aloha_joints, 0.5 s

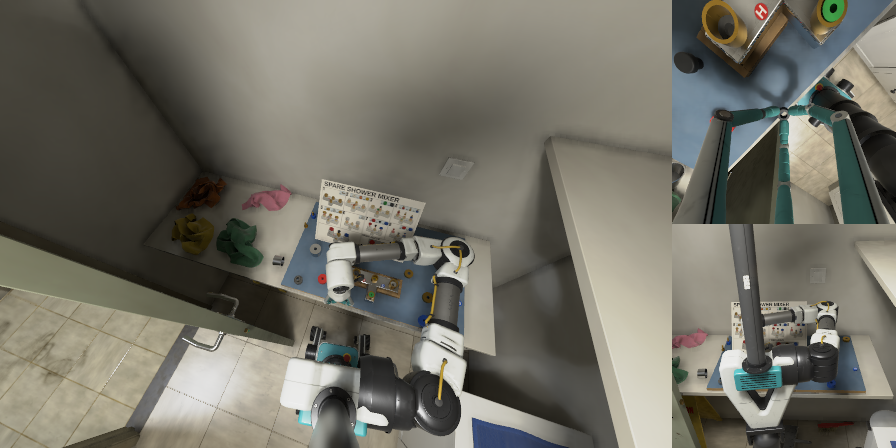R joints 88 21 -88 125 -93 93 101, 289 26 907, 0 0 -100, -100 -7 0, 14, tips 0 -14 199, 12 7 199, -11 7 200. Torso joints 324. Base. Camera 93 5 1833, 50 8 -86, 15 -99 0
[1.544, 0.358, -1.533, 2.185, -1.631, 1.626, 1.755, 0.08, 0.000, -0.014, 0.199, 0.012, 0.007, 0.199, -0.011, 0.007, 0.200, 0.324, 0.000, 0.000, 0.000]

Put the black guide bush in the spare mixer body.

[1.593, 0.580, -1.464, 2.182, -1.546, 1.662, 1.532, 0.00, 0.000, -0.007, 0.197, 0.003, 0.002, 0.196, -0.002, 0.002, 0.197, 0.324, 0.000, 0.000, 0.000]
